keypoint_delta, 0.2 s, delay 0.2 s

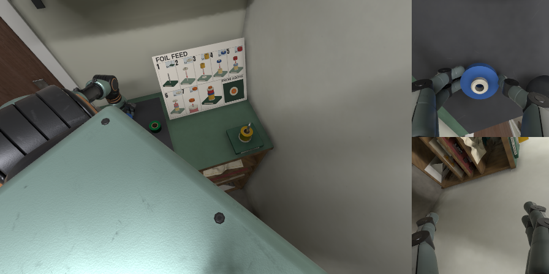R 217 794 -93, 21 52 83, 37 -82 43, 126, tips 0 -75 146, 12 74 147, -12 74 147. L -382 791 534, 0 100 0, -24 0 -97, 48, tips 0 33 146, 12 -32 147, -12 -34 147. Base. Head 39 61. Camera 822, 0 88 48, 100 0 0

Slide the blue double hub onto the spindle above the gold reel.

R500500500t500500500 L516462498504500516496500485t500486497i500511498m500513498 B500500500
